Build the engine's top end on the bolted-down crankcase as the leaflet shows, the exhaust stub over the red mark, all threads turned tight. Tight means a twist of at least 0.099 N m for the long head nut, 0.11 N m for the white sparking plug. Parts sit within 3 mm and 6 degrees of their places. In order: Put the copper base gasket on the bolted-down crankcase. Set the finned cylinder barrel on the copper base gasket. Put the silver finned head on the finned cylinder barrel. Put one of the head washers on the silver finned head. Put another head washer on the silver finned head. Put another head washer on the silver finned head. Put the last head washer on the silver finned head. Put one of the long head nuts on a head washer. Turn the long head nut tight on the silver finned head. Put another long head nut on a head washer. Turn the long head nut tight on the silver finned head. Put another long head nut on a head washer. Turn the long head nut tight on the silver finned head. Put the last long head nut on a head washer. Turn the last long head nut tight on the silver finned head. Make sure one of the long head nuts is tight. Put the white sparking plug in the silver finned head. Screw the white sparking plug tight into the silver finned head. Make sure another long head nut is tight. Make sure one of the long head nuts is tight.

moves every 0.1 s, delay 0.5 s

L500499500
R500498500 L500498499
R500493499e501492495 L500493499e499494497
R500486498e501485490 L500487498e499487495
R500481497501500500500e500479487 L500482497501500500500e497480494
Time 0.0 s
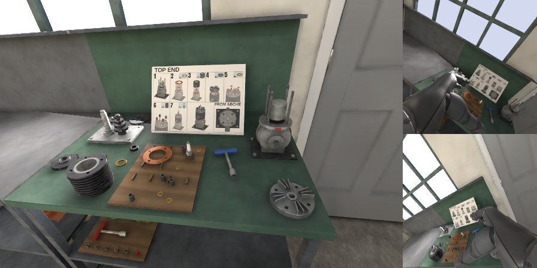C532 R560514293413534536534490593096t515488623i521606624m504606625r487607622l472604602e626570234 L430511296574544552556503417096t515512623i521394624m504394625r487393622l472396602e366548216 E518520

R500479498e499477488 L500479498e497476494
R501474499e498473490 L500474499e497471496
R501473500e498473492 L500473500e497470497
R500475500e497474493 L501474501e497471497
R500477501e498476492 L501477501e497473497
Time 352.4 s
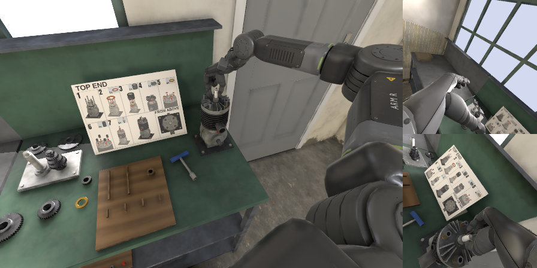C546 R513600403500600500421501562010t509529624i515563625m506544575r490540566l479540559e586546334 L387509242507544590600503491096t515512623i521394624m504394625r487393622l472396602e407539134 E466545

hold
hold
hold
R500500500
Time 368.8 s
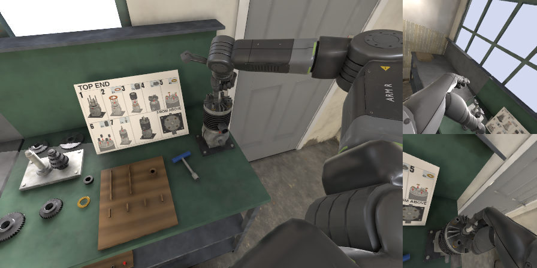C546 R516599398498600501523499597010t515530624i520565626m506544575r490540566l478539560e583540336 L388510241507544590600503491096t515512623i521394624m504394625r487393622l472396602e410539134 E466545

R524500482t503501500
R531501503
R528502522t499500500
R510502526t499500500i496497499
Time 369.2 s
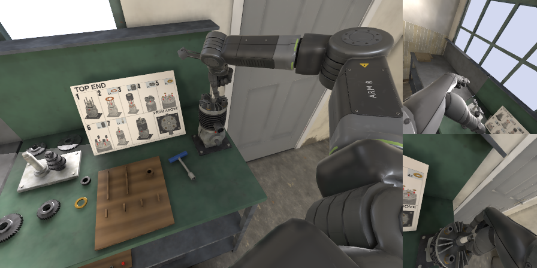C545 R512600405500600500527500596006t506529623i516558624m506544575r490540566l478539560e571540341 L387509242506544590600504491096t515512623i521394624m504394625r487393622l472396602e406539135 E466545

R482500519i498500499
R469499497
R476499478i500501500e494493501
R499499474t511504500
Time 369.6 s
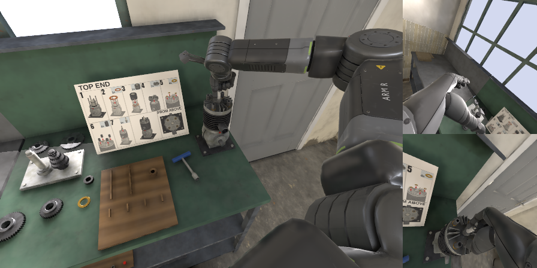C546 R516599399499600501525499597009t516530624i518565626m506544575r490540566l478539560e582540337 L387510242507544590600503491096t515512623i521394624m504394625r487393622l472396602e410539134 E466545

R525500482t503501500
R532500504t500501500
R529501522t499500500
R511501528i496500500
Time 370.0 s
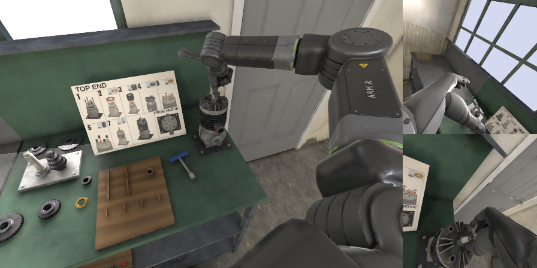C545 R512600405500600500527500596011t506527624i515563625m506544575r490540566l478539560e571540341 L387509242506543590600504491096t515512623i521394624m504394625r487393622l472396602e406539135 E466545

R486501519i497503501
R472499497
R478499479t506507499e495495501
R501500475t506506500e516497493
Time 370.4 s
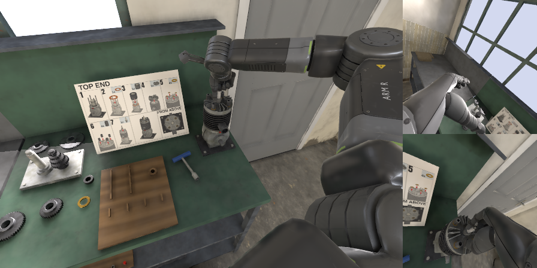C546 R516599398499600501525499597008t516530624i519563625m506544575r490540566l478539560e582540337 L387510242507544590600503491096t515512623i521394624m504394625r487393622l472396602e410539134 E466545

R525500481t501501500
R532500503
R528502522i498495498
R509501527i497497498
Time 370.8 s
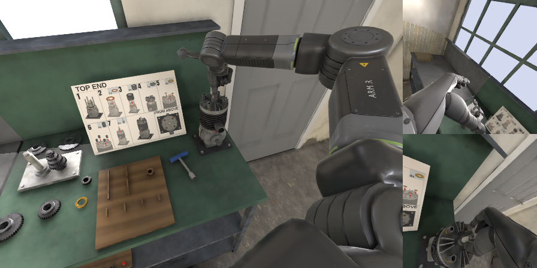C545 R511599405500600500527500596013t510526625i515564626m506544575r490540566l478539560e571540341 L387509242506544590600504491096t515512623i521394624m504394625r487393622l472396602e406539135 E466545

R478499518i499499499
R469499496
R476499478t508503500i500501501e495494501
R498499473t514502501
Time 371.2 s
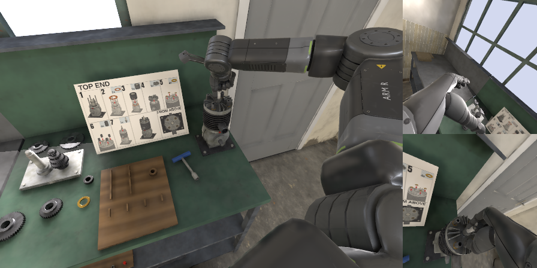C546 R516599398499600501525499597009t515530624i518566626m506544575r490540566l478539560e582540337 L387510242507544590600503491096t515512623i521394624m504394625r487393622l472396602e410539134 E466545

R524500481t504501500
R532500503t499500500
R528502523
R510501527i497499499
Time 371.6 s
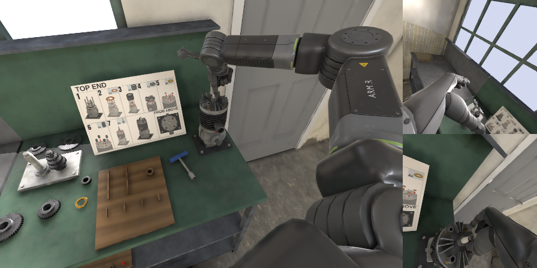C545 R512600405501600500528500596009t504529623i515563625m506544575r490540566l478539560e571540341 L387509242506544590600504491096t515512623i521394624m504394625r487393622l472396602e406539135 E466545

R484500518i497501500
R472499497i499500500e475493509
R478499479t507507499i500501500
R501499474t508506499
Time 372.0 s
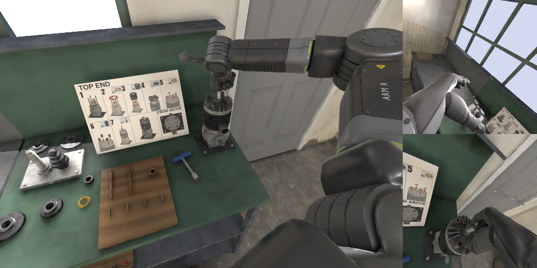C546 R516599398499600501525499597009t516530624i519564626m506544575r490540566l478539560e582540337 L387510242507544590600503491096t515512623i521394624m504394625r487393622l472396602e410539134 E466545

R525500481t502501500
R532500504
R528502523t499499500i498496499
R510502528t499500500i496499499
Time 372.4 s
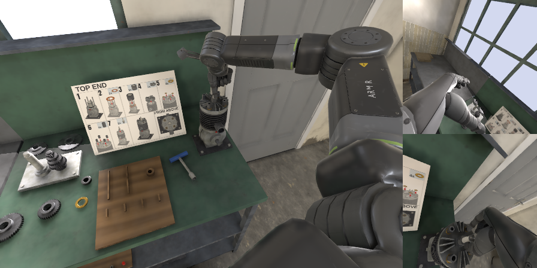C545 R511600405500600500527500596013t509526625i515563625m506544575r490540566l478539560e571539341 L387509242506544590600504491096t515512623i521394624m504394625r487393622l472396602e406539135 E466545

R483500518i497501500e469494512
R472499497
R478499479t507507500
R502500475t507506499
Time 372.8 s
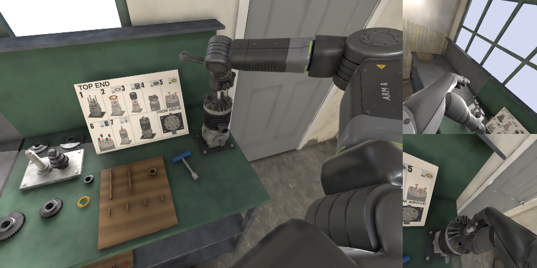C546 R516599398499600501525499597009t516530624i519564626m506544575r490540566l478539560e582540337 L387510242507544590600503491096t515512623i521394624m504394625r487393622l472396602e409539134 E466545

R526500482t501501500
R532500503i500499500
R529501522
R510501527i496499499e483496507
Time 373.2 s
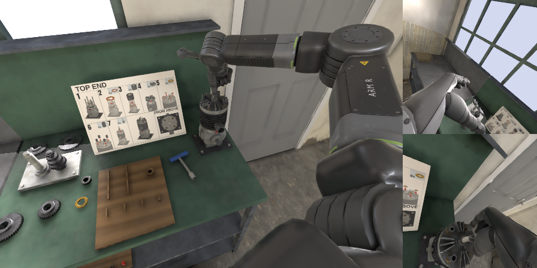C545 R511599405500600500527500596013t510526625i515563625m506544575r490540566l478539560e571539341 L387508242506544590600504491096t515512623i521394624m504394625r487393622l472396602e406539136 E466545

R484500519i498502500
R472499498
R478500479t507507499
R502500474t507506499
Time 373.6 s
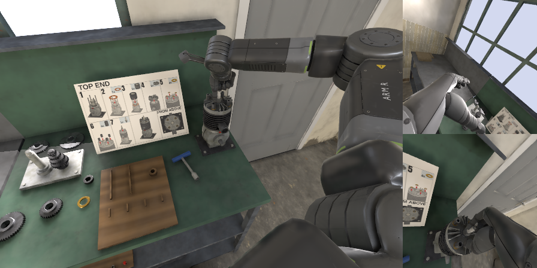C546 R516599398499600501525499597008t516530624i518564626m506544575r490540566l478539560e582540337 L387510242507544590600503491096t515512623i521394624m504394625r487393622l472396602e410539134 E466545

R525500481t501501500
R532500504
R529502522i497496499
R510502527i496499500e483497507
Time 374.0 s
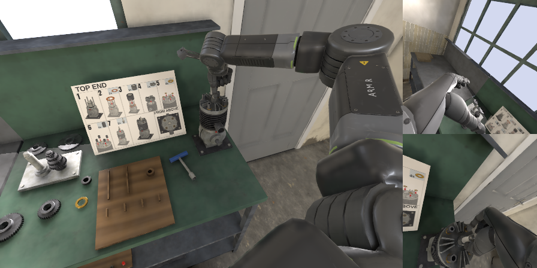C545 R511600405500600500527500596013t510526625i515563625m506544575r490540566l478539560e571539341 L387509242506543590600504491096t515512623i521394624m504394625r487393622l472396602e406539136 E466545

R485500519
R482498502i500501500
R494499488t507506499
R500499488t510506500
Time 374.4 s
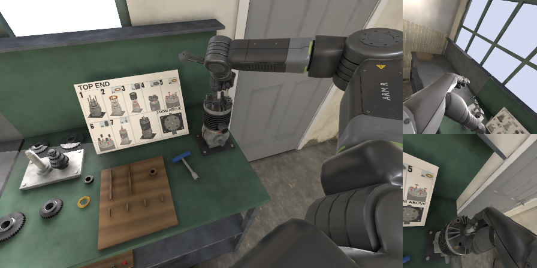C546 R516599398499600501525499597009t516530624i519564626m506544575r490540566l478539560e582540337 L387510242507544590600503491096t515512623i521394624m504394625r487393622l472396602e409539134 E466545

R500499494t505504499
Rt501500500
R501500500t499499500
hold
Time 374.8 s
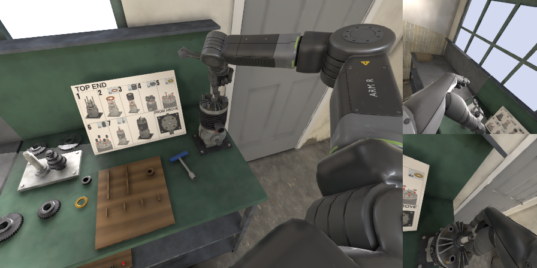C545 R513600406500600500527500596013t507526625i515563626m506544575r490540566l478539560e572539341 L387508242506544590600504491096t515512623i521394624m504394625r487393622l472396602e406539135 E466545

hold
R500499501500494500500t499496500i500503500
R500498501500487500500t499495500i500504500
R500498500500484501500
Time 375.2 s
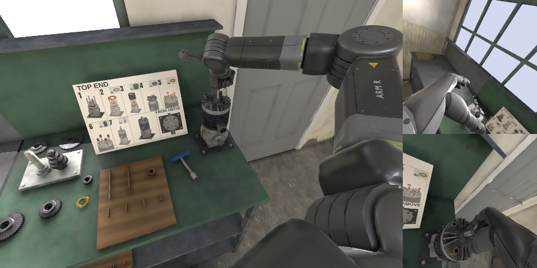C545 R515599402500600500527499596007t517531624i515564625m506544575r490540566l478539560e577539339 L387509242507544590600503491096t515512623i521394624m504394625r487393622l472396602e408539135 E466545

R501500500499483501500
R500500500500483500500
R500500501500483500500e510501495
R499500501500483500500
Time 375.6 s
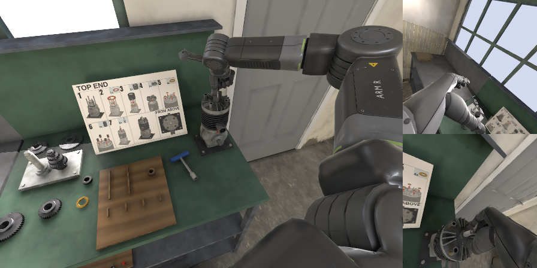C545 R515599402500600500525500597010t516530624i515564625m506544575r490540566l478539560e577539339 L387509242507544590600503491096t515512623i521394624m504394625r487393622l472396602e407539135 E466545

R500500501500485500500
R500504500500491500500
R500508500
R499510500
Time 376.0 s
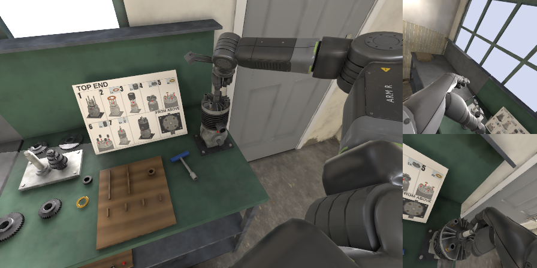C545 R515599402500600500501500600015t515526624i515567625m506544575r490540566l478539560e582541336 L387509242507544590600503491096t515512623i521394624m504394625r487393622l472396602e407539135 E466545

R499509501
R499506501
hold
hold
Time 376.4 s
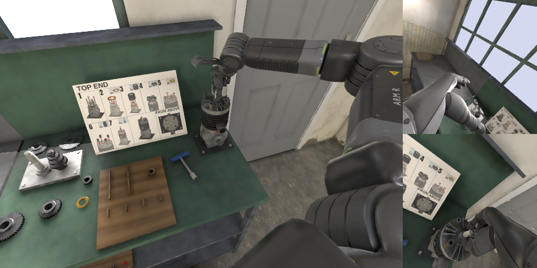C545 R515600402500600500481500598015t515526624i515567625m506544575r490540566l478539560e585542335 L387509242507544590600503491096t515512623i521394624m504394625r487393622l472396602e407539135 E466545

R499503500499499500500
hold
Rm500500502
hold
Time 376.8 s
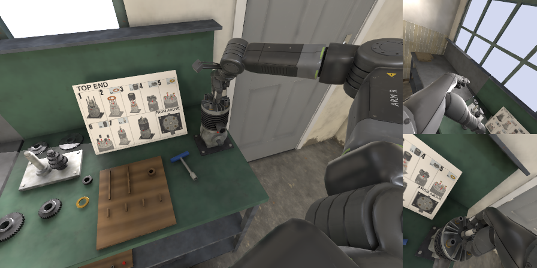C545 R515603402500600500481500598015t515526624i515567625m506544573r490540566l478539560e585543335 L387509242507544590600503491096t515512623i521394624m504394625r487393622l472396602e407539135 E466545

Rt500505500i500495500
hold
Ri500495500m500500501
Rt500504500i500499500
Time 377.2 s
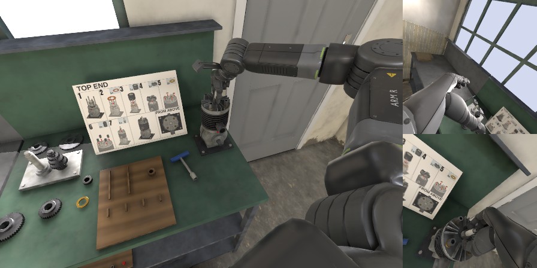C545 R515603402500600500480500598015t515526624i515568625m506544573r490540566l478539560e585543335 L387509242507544590600503491096t515512623i521394624m504394625r487393622l472396602e407539135 E466545

Rt500499500i500498499
Rt501515495i502483494m499500500r500500498l500500498
Rt503530487i505469486m500500497r500500497
Rt505539480i508461478r500500497l501500497
Rm500500497r500500497
Rm500500497r500500497l501501498
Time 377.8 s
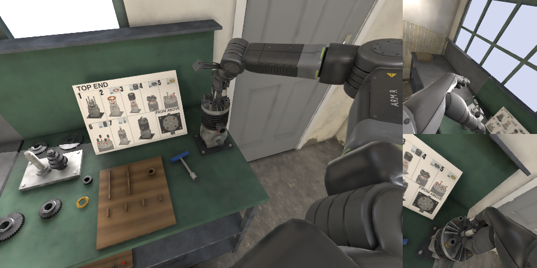C545 R515603402500600500480500598009t515530624i515564625m506544573r490540566l478539560e585543335 L387509242507544590600503491096t515512623i521394624m504394625r487393622l472396602e407539135 E466545

R499501500500504500500i508461478m500500497r500500497l501500498
R499501500500510500500m500500497r500500497l500500498
R499501500500515500500
R499501500499516500500m500500497r500501497l500500498
R500501500499517499500e487494506
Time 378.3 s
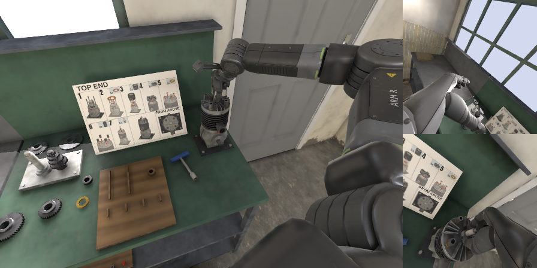C545 R515603402500600500480500598005t516533623i516562625m506544569r490540562l479539557e585543335 L387509242507544590600503491096t515512623i521394624m504394625r487393622l472396602e407539135 E466545

R500501500500517499500t508537481m500500497r500501498l500501498
R500501500500517499500
R501501500500517500500
R501501500499517500500t512537481m500501499r500501499l500501499
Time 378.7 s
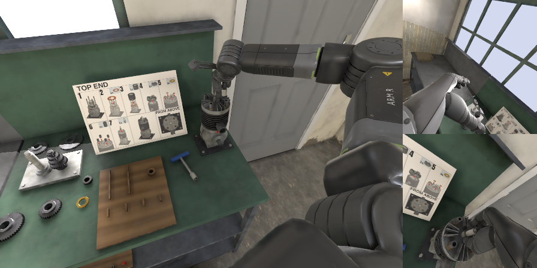C545 R515603402499600500495500600005t513533623i516562625m506544566r490540559l479540554e584543336 L387509242507544590600503491096t515512623i521394624m504394625r487393622l472396602e407539135 E466545

R501501500499517499500
R501501499499513499500
R501501499500507499500t514537481i507462479m500500499r499502499
hold
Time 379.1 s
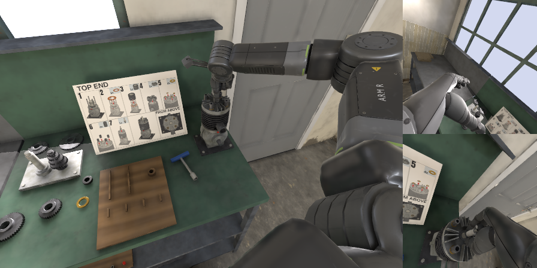C545 R515603402499600500519500598004t510534623i516561625m506545564r490541557l478541552e579541338 L387509242507544590600503491096t515512623i521394624m504394625r487393622l472396602e407539135 E466545

Rt516537480
hold
hold
R500499500500500500500
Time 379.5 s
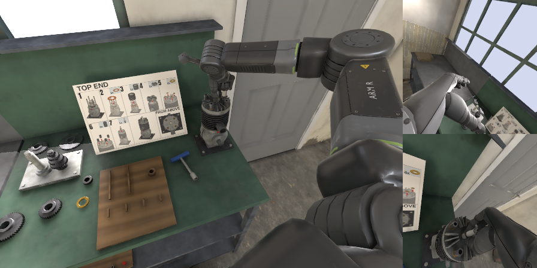C545 R515603402499600500537500593005t509534623i517561625m506546564r490542556l478542551e574541340 L387509242507544590600503491096t515512623i521394624m504394625r487393622l472396602e408539135 E466545

hold
Rt517538480i507463479
hold
R500500500500500500500
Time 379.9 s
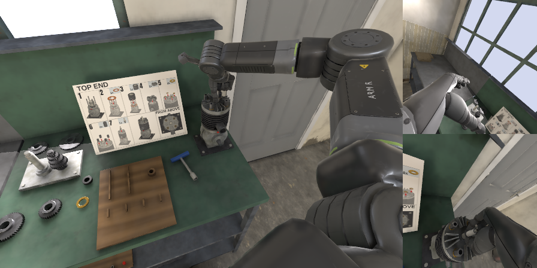C545 R515603402499600501538500592005t509534623i517561625m506546563r490543556l478542551e574541340 L387509242507544590600503491096t515512623i521394624m504394625r487393622l472396602e408539135 E466545

hold
hold
Rt518538479
Rt514528488i504473488
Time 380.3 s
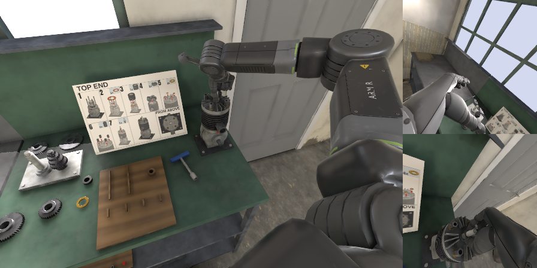C545 R514603402499600501538500593005t510534623i517561625m506545563r490543556l478542551e574541340 L387509242507544590600503491096t515512623i521394624m504394625r487393622l472396602e407539135 E466545

Rt504509498i501491498
Rt499500500i500501500
Rt500499500i500501500
Rt501498500i500501500
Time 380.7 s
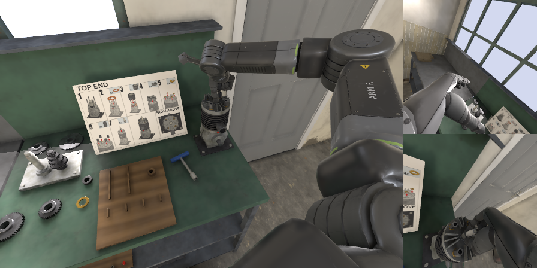C545 R514603402498600501537499593005t510533623i517561625m506545563r490543556l478542551e574541340 L387509242507544590600503491096t515512623i521394624m504394625r487393622l472396602e407539135 E466545

Rt501498500i500502500
Rt502492500i500506500m500500502r500499502l500500501
Rt503493500i499508499m500499504r500498504l501498503
Rt504495501i499505500m500498509r500497506l501498505
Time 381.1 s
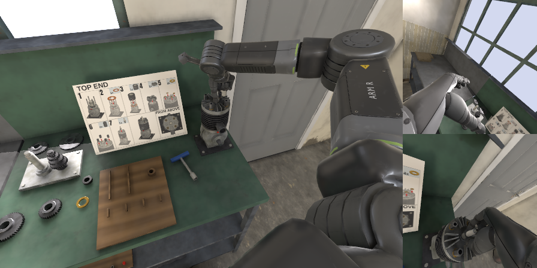C545 R514603402498600501537500593008t509532624i517563625m506545563r490543556l478542551e574541340 L387509242507544590600503491096t515512623i521394624m504394625r487393622l472396602e407539135 E466545

Ri499501500m500499508r500499506l500500504
R499496501m500501506l500500503
R500485501499501499500t501500500i499499500m500500505r500501503
R500474501m500500505r500500502l500500502
R499466500m500500503r500500502l500500502
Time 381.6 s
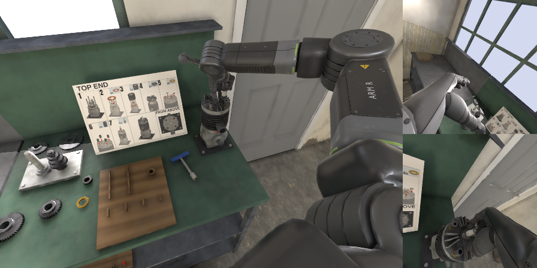C545 R514603402499600501538500593017t511525624i517569625m506545565r490542558l478541552e574541340 L387509242507544590600503491096t515512623i521394624m504394625r487393622l472396602e407539135 E466545

R500468500i500499500m500500499
R500480500r500499501
Rl501499501
hold
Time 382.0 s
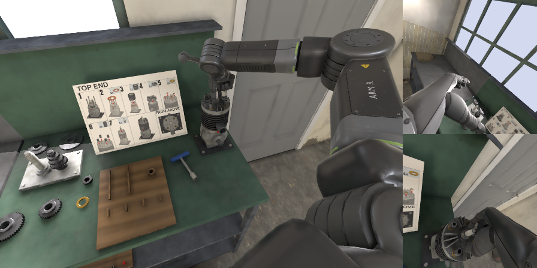C545 R515601402499600501538500592019t514523624i516571625m506544573r490541564l478540557e574540340 L387509242507544590600503491096t515512623i521394624m504394625r487393622l472396602e407539135 E466545

hold
R500500501
hold
hold
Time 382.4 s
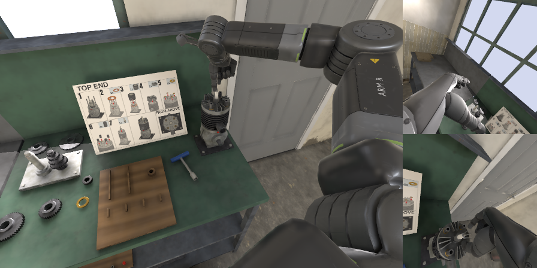C545 R515589402499600500539500592018t515523624i515570625m506544574r490541566l478540559e575537339 L387509242507544590600503491096t515512623i521394624m504394625r487393622l472396602e407539135 E466545

hold
R501500503500492500500t501503500i500497500
R502500504500484499500t501505500i500496500
R503500505500481499500i500496500e514501494
R503499505500481500500t500504500i500496500
R502499505500481501500t500504499i500495499
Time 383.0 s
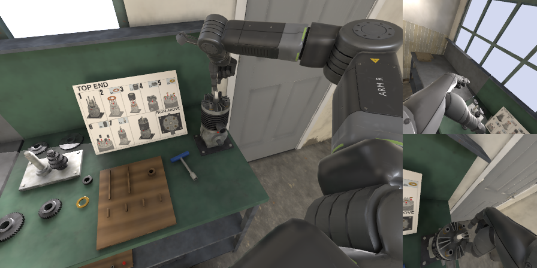C545 R515589402499600500539500592018t515523624i515570625m506543574r490540566l479539560e574537339 L387509242507544590600503491096t515512623i521394624m504394625r487393622l472396602e407539135 E466545

R501500504500481501500t501517495i502483495m500500498r500501498l500500498
R502500504500481500500t500501500i500498500m500500501r500501500l500500499
R502500505500480500500t501511497i502490497m500500499r500500498l500500499
R502500505500481500500t499492503i499508503m500500501r500500501l500500501
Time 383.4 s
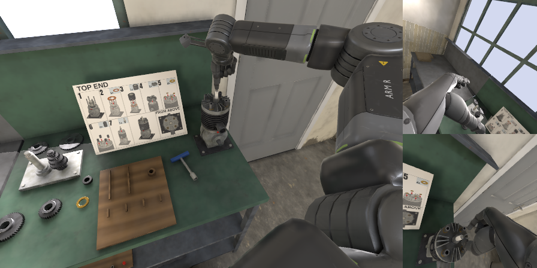C545 R515589403501600500522500598012t515528624i515566625m506543574r490540566l479539560e578538338 L387509242507544590600503491096t515512623i521394624m504394625r487393622l472396602e407539135 E466545

R501500505500481500500
R501500505500481500500t499492502
R501500505500480500500i499503500
R502500504500480500500
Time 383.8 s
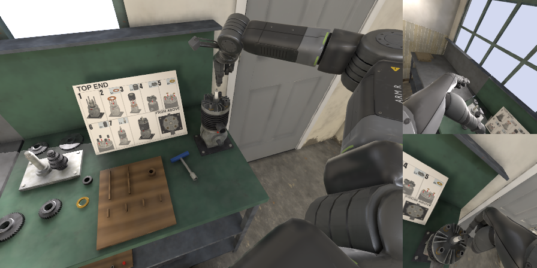C545 R516589405500600500491500600000t516536622i516557624m506543574r490541565l479539559e583540336 L387509242507544590600503491096t515512623i521394624m504394625r487393622l472396602e407539135 E466545

R502500504500481500500e502501499
R502499505500481500500
R501499505500480500500
R501501505500480500500
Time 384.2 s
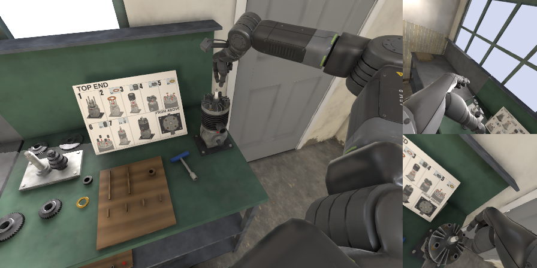C545 R517590407500600500464500593007t515531624i516562626m506543574r490540566l478539559e586542334 L387509242507544590600503491096t515512623i521394624m504394625r487393622l472396602e407539135 E466545

R501500505500481500500
R502500505500481500500
R502500504500480500500
R501500504500480500500
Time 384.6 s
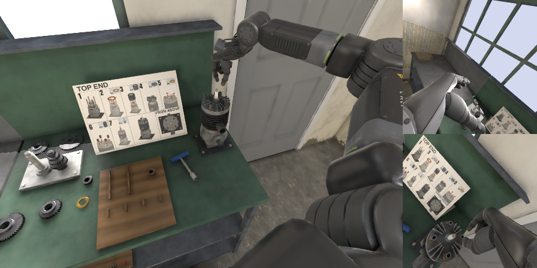C545 R518590409501600500439500580007t515531624i515563625m506543574r490540566l478539559e587543334 L387509242507544590600503491096t515512623i521394624m504394625r487393622l472396602e407539135 E466545

R501501504500482500500
R500509503500489500500
R500517501e498503501
R500522500500499500500
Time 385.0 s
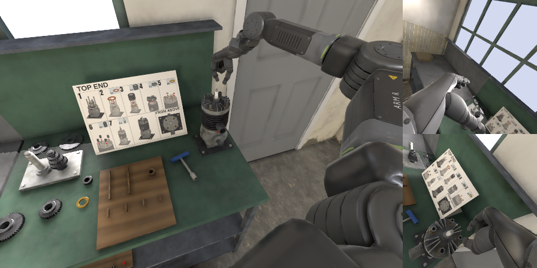C545 R519590410501600500422500563007t515531624i515563625m506543574r490540566l478539559e585544335 L387509242507544590600503491096t515512623i521394624m504394625r487393622l472396602e407539135 E466545

R500522500
R500520501
R500516501
R499509500
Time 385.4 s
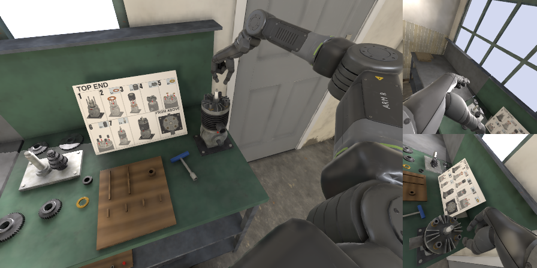C545 R519592411500600500409500542007t515531624i515563625m506543574r490540566l478539559e581546338 L387509242507544590600503491096t515512623i521394624m504394625r487393622l472396602e407539135 E466545

hold
hold
hold
hold
